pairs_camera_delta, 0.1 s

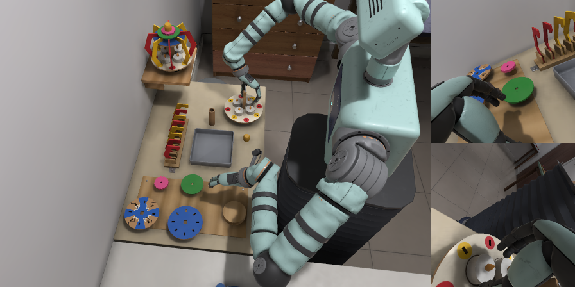R 144 -196 1381, -7 68 73, 85 42 -31, 46, tips 12 8 104, 18 67 106, 3 66 105. L 29 132 1124, -12 28 95, 98 -9 15, 72, tips 13 3 105, 18 -82 106, 4 -82 106. Base. Camera 1082, 0 -58 -81

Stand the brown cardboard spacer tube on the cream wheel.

R: position x=-4 y=-18 z=-21 rotation rx=+2.2 ry=-3.8 rz=-7.1 grip=+1 thumb thumb_x=+1 thumb_y=+2 thumb_z=+0 index index_x=+0 index_y=+2 index_z=-1 middle middle_x=+0 middle_y=+2 middle_z=+0 | L: position x=+0 y=+0 z=+0 rotation rx=+0.1 ry=+0.0 rz=+0.0 grip=+1 index index_x=+0 index_y=+0 index_z=+0 middle middle_x=+0 middle_y=+0 middle_z=+0 | base forward=+0 left=+0 turn_left=+0.0
